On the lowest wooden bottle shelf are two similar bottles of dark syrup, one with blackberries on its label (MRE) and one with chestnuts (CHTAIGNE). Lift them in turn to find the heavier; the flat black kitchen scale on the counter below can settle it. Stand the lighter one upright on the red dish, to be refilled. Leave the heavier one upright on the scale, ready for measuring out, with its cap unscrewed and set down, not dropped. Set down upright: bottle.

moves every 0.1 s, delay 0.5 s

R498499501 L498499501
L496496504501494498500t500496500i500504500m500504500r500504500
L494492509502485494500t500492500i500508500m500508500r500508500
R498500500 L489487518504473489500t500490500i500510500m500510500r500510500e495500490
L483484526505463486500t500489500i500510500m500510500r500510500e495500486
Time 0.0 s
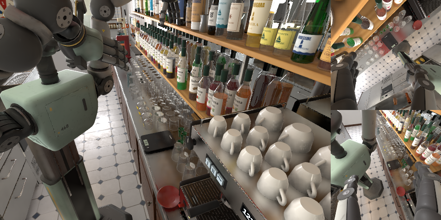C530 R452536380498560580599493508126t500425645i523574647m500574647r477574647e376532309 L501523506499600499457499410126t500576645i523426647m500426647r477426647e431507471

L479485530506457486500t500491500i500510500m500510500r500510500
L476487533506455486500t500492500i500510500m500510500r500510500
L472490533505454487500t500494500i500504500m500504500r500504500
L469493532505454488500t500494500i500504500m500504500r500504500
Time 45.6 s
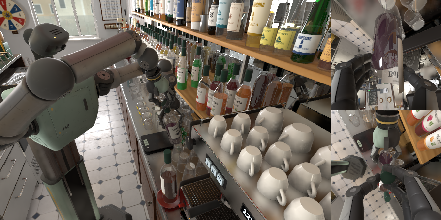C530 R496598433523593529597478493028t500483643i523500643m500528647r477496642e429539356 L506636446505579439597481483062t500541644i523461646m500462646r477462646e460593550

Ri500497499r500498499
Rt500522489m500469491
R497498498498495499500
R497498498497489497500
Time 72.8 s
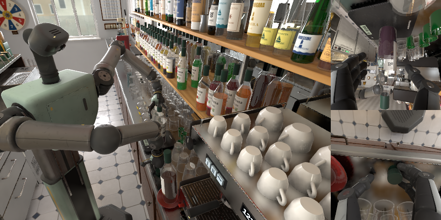C530 R490705427506600503450501587066t500463645i523534647m500547646r477535647e448598371 L486664513507558419600499507089t500555645i523447647m500448647r477447647e418567561

R487456497i500503500m500497500 L495478526
R479460493m500496500 L497482519
R470465490 L498488512
R464469487m500496500e494477477 L499494506
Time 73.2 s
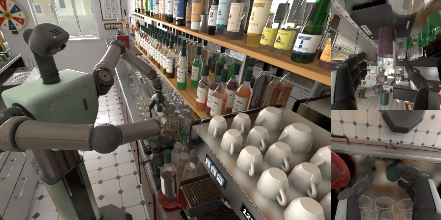C530 R491700427506600503450501587062t500463645i523532647m500543646r477535647e448596370 L486662517507558419600499507089t500555645i523447647m500448647r477447647e417566560

R463472487e492469482
R469478490m500497500e492472487
R478485493
R489493496
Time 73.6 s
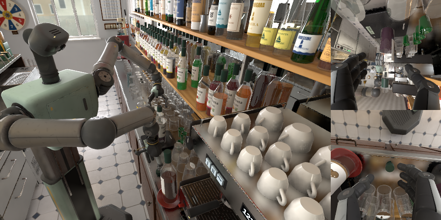C530 R484682425507600503450501587059t500463645i523535647m500539646r477535647e448585363 L485654527507558419600498507089t500555645i523447647m500448647r477447647e415561559

hold
hold
R499499500
hold
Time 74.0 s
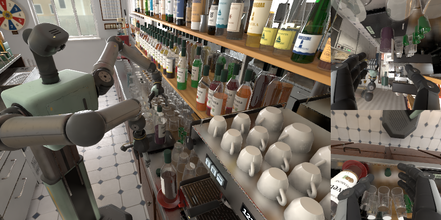C530 R471672420507600503450501587056t500463645i523535647m500536646r477535647e445573353 L485653528506558419600499507089t500555645i523447647m500448647r477447647e415560558

hold
hold
R499500500 L497499500
hold
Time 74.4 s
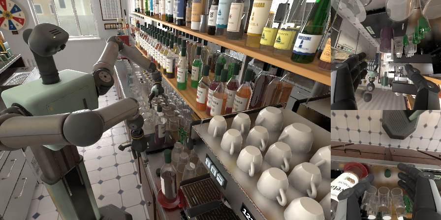C530 R469671419507600503450501587055t500463645i523535647m500536646r477535647e444572351 L485653528507558419600499507089t500555645i523447647m500448647r477447647e415560558

hold
hold
hold
hold
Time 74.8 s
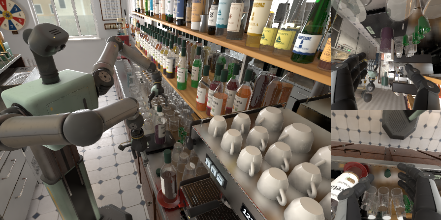C530 R469670419507600503450501587055t500463645i523535647m500536646r477535647e444572351 L485653528507558419600499507089t500555645i523447647m500448647r477447647e415560558

hold
hold
hold
hold
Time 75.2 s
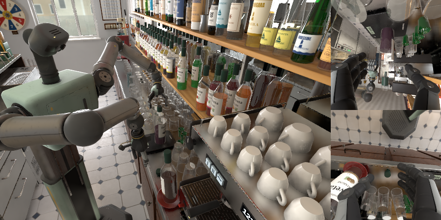C530 R469671419506600503450501587055t500463645i523535647m500536646r477535647e444572352 L485653528507558419600499507089t500555645i523447647m500448647r477447647e415560558

hold
hold
hold
hold
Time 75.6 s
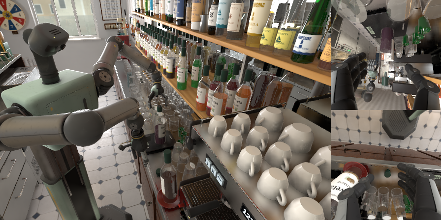C530 R469671419507600503450501587055t500463645i523535647m500536646r477535647e444572352 L485653528507558419600499507089t500555645i523447647m500448647r477447647e415560558

hold
hold
hold
hold
